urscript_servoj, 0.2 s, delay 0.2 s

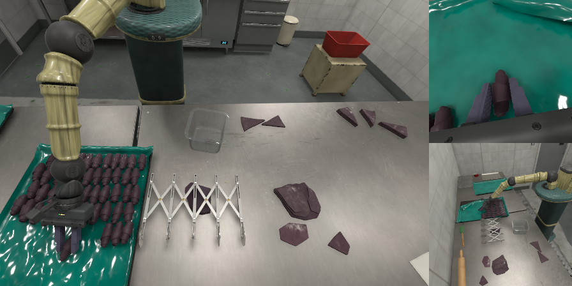R joints 24 96 18 47 20 -6 136, 799 -212 22, 69 -13 -71, -18 -98 1, 28. Torso joints 918. Camera 952 117 670, -59 15 -79, 13 99 9
servoj([0.4267, 1.6669, 0.3133, 0.8158, 0.3441, -0.1027, 2.3818])
rq_move(190)
set_torso([0.918])

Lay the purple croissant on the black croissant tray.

servoj([0.4224, 1.6703, 0.3086, 0.8073, 0.3476, -0.0971, 2.3823])
rq_move(149)
